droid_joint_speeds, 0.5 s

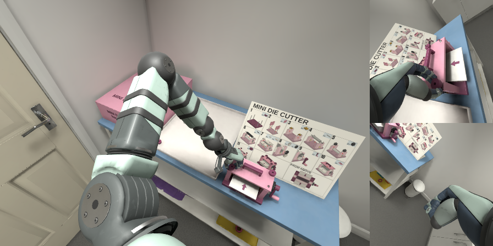R joints 148 23 -52 119 -48 -7 -61, 393 -412 243, -1 0 -100, 94 35 -1, 0, tips 18 37 68, 15 38 104, 5 37 62, -9 34 56. L joints 123 45 13 116 0 16 -67, 470 248 123, 0 1 -100, -89 46 0, 22, tips 13 -22 105, 20 -57 105, 5 -56 106, -9 -34 55. Torso joints 841. Base. Head 54 46. Camera 101 65 755, 40 57 -72, 81 -58 0

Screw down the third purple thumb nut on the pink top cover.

[0.00, 0.01, 0.00, 0.00, 0.00, 0.00, -0.01, 1.00, 0.000, 0.000, 0.000, 0.000, 0.000, 0.000, 0.000, 0.000, 0.000, 0.000, 0.000, 0.000, -0.09, -0.10, -0.09, -0.45, -0.30, -1.06, -0.89, 0.95, 0.002, -0.035, -0.013, -0.004, 0.016, -0.007, 0.000, 0.014, -0.008, 0.000, 0.000, -0.006, 0.002, 0.000, 0.000, 0.000, 0.00, 0.00]
